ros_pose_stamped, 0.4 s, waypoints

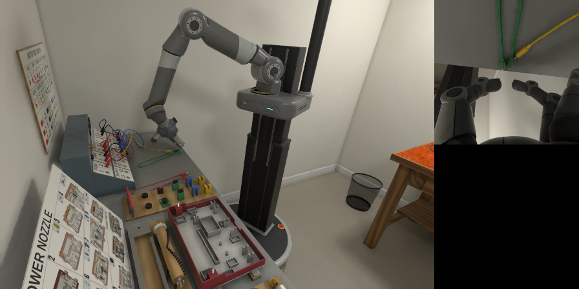R 292 -363 65, -56 -8 -83, -9 -98 15, 19, tips 0 -22 157, 30 125 157, 0 20 160, -30 125 157. Base. Camera 1078 494 609, -73 -54 -43, -62 79 6
pose: {position: {x: 0.2915, y: -0.3634, z: 0.0653}, orientation: {x: 0.954, y: -0.065, z: -0.288, w: 0.061}}
gripper: {position: 0.0189}
thumb: {thumb_x: 0.0000, thumb_y: -0.0220, thumb_z: 0.1575}
index: {index_x: 0.0303, index_y: 0.1246, index_z: 0.1570}
middle: {middle_x: 0.0000, middle_y: 0.0202, middle_z: 0.1598}
ring: {ring_x: -0.0303, ring_y: 0.1249, ring_z: 0.1568}
base: {forward: 0.0000, left: 0.0000, turn_left: 0.000}

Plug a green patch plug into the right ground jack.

pose: {position: {x: 0.2925, y: -0.3614, z: 0.0071}, orientation: {x: 0.925, y: -0.075, z: -0.368, w: 0.055}}
gripper: {position: 0.0187}
thumb: {thumb_x: 0.0000, thumb_y: -0.0217, thumb_z: 0.1576}
index: {index_x: 0.0303, index_y: 0.1240, index_z: 0.1570}
middle: {middle_x: 0.0000, middle_y: 0.0203, middle_z: 0.1596}
ring: {ring_x: -0.0303, ring_y: 0.1250, ring_z: 0.1571}
